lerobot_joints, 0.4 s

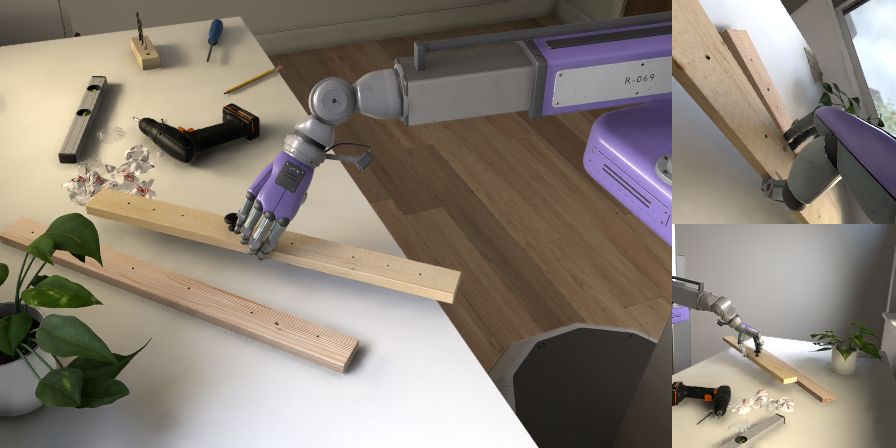R joints -74 84 167 32 -53 -85, 187 739 62, 25 28 -93, -75 66 0, 48, tips 17 16 122, 22 79 123, 5 79 123, -13 72 119, -27 72 107. Torso joints 578. Camera -674 1044 842, 69 -34 -63, -41 -91 5
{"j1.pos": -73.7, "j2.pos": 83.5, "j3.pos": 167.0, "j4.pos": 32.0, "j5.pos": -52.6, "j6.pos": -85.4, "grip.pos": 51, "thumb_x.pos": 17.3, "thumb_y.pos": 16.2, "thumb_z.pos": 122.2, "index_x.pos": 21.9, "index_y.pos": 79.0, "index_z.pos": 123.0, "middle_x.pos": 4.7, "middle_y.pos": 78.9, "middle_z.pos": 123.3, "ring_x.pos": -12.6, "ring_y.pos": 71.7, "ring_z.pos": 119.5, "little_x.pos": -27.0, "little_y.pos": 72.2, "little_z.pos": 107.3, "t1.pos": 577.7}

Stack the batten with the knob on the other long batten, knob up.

{"j1.pos": -76.4, "j2.pos": 85.5, "j3.pos": 226.4, "j4.pos": 26.2, "j5.pos": -49.5, "j6.pos": -75.8, "grip.pos": 36, "thumb_x.pos": 19.8, "thumb_y.pos": 57.0, "thumb_z.pos": 105.8, "index_x.pos": 20.7, "index_y.pos": 52.0, "index_z.pos": 117.8, "middle_x.pos": 4.8, "middle_y.pos": 61.5, "middle_z.pos": 118.7, "ring_x.pos": -12.5, "ring_y.pos": 67.1, "ring_z.pos": 118.5, "little_x.pos": -27.0, "little_y.pos": 72.2, "little_z.pos": 107.3, "t1.pos": 577.8}
